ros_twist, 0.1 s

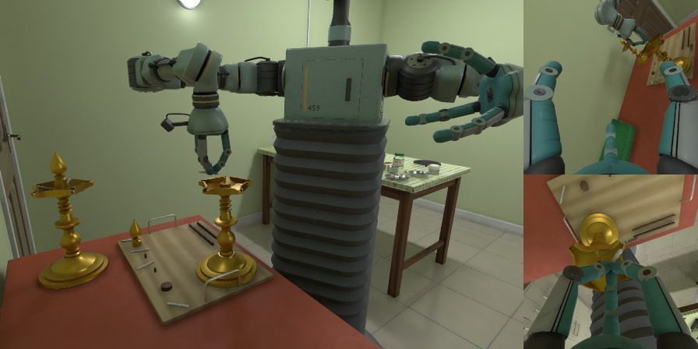R 376 -220 286, -12 -3 -99, -97 -21 12, 1, tips 0 -8 145, 7 6 145, -7 5 145. L 411 225 452, 25 -96 -10, -88 -18 -43, 142, tips 0 82 147, 71 -41 147, -71 -41 147. Base. Camera 974 185 459, -88 -40 -25, -41 91 1

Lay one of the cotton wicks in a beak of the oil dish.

right_twist: {linear: {x: 0.000, y: 0.000, z: 0.000}, angular: {x: 0.00, y: 0.00, z: 0.00}}
right_gripper: {position: 0.000}
right_thumb: {thumb_x: 0.000, thumb_y: 0.000, thumb_z: 0.000}
right_index: {index_x: 0.000, index_y: 0.000, index_z: 0.000}
right_middle: {middle_x: 0.000, middle_y: 0.000, middle_z: 0.000}
left_twist: {linear: {x: 0.000, y: 0.000, z: 0.000}, angular: {x: 0.00, y: 0.00, z: 0.00}}
left_gripper: {position: 0.142}
left_thumb: {thumb_x: 0.000, thumb_y: 0.000, thumb_z: 0.000}
left_index: {index_x: 0.000, index_y: 0.000, index_z: 0.000}
left_middle: {middle_x: 0.000, middle_y: 0.000, middle_z: 0.000}
cmd_vel: {linear: {x: 0.000, y: 0.000}, angular: {z: 0.00}}
